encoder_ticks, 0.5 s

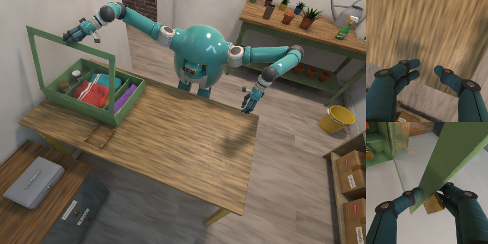R joints 117 115 -68 110 56 -81 20, 507 -586 438, 67 -61 -42, 69 29 66, 18, tips 0 -18 145, 12 17 147, -12 17 147. L joints 96 118 -62 125 -65 75 -136, 392 362 223, 21 -17 -96, -96 -22 -17, 25, tips 0 22 146, 12 -20 147, -12 -21 146. Torso joints 418. Base. Camera 1173 165 1021, -57 -10 -81, -30 95 9
3378,3357,1274,3300,2687,1128,2276,18,0,-18,145,12,17,147,-12,17,147,3143,3395,1345,3468,1314,2906,502,25,0,22,146,12,-20,147,-12,-21,146,418,0,0,2048

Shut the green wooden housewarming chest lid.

3353,3256,1278,3184,2662,1179,2242,18,0,-18,145,12,17,147,-12,17,147,3143,3394,1345,3467,1314,2906,501,26,0,22,146,12,-21,146,-12,-21,147,418,-26,26,2014
